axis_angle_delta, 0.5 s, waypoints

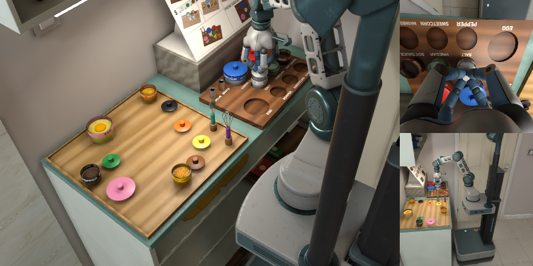R 419 -371 914, 0 1 -100, 71 70 1, 11, tips 0 -15 155, 15 0 155, 0 14 155, -15 0 155. Base. Camera -188 668 1838, 46 -53 -72, -80 -60 -7

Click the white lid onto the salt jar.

position: 0.2 0.1 -0.8; rotation: 0.00 -0.40 0.92 0.1; gripper: 0.0; thumb: 0.0 2.0 -1.3; index: -3.4 0.0 -2.6; middle: 0.0 -3.4 -2.6; ring: 3.4 0.0 -2.6
base: 0.0 0.0 0.0
